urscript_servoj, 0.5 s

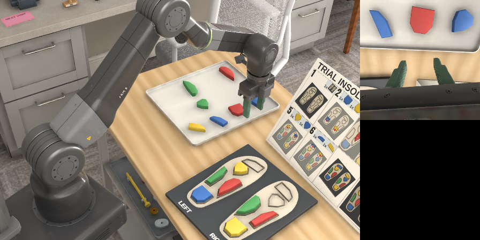R joints 10 58 58 0 64 -91, 678 -176 68, -1 0 -100, 99 -16 -1, 51. Torso joints 466. Base. Camera -363 -772 1102, 56 48 -68, 66 -75 1
servoj([0.1739, 1.0120, 1.0174, -0.0068, 1.1204, -1.5861])
rq_move(137)
set_torso([0.466])
set_base([0.000, 0.000, 0.0000])

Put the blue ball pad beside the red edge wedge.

servoj([0.0888, 1.2131, 0.6231, -0.0018, 1.3020, -1.5182])
set_base([0.000, 0.000, -0.0002])
